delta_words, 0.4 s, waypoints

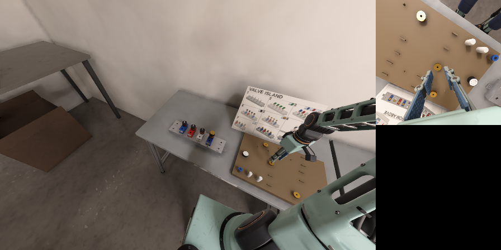R 469 616 291, 0 100 0, -96 0 -28, 36. Base. Head 24 50. Camera 694, 0 77 64, 100 0 0

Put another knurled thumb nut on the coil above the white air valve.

R right 3 down 51 near 2 tipaway 0 B500500500
